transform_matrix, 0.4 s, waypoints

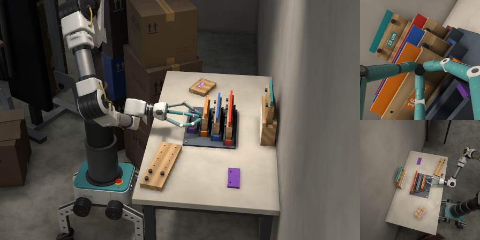R 517 -185 91, 99 1 -10, -10 0 -99, 10, tips 0 -12 199, 10 6 199, -10 5 199. Base. Camera 670 -2066 1381, -10 82 -57, 99 13 0
matrix: 0.013 -0.100 0.995 0.517 -1.000 -0.001 0.013 -0.185 0.000 -0.995 -0.100 0.091; gripper: 0.010; thumb: 0.000 -0.012 0.199; index: 0.010 0.006 0.199; middle: -0.010 0.005 0.199
base: 0.000 0.000 0.000

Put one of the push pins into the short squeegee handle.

matrix: 0.013 -0.100 0.995 0.517 -1.000 -0.001 0.013 -0.185 -0.001 -0.995 -0.100 0.091; gripper: 0.015; thumb: 0.000 -0.015 0.199; index: 0.011 0.007 0.199; middle: -0.013 0.007 0.200
